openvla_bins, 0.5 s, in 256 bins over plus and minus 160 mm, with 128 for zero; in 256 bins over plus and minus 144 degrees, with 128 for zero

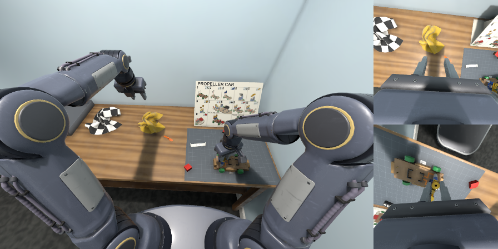R 181 163 668, 0 67 74, -93 27 -24, 21. L -225 -130 648, 2 31 95, 100 3 -3, 43. Base. Camera 728, 0 -67 -75

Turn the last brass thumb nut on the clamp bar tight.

128 128 128 128 121 121 83 128 128 128 128 128 128 101 128 128 128
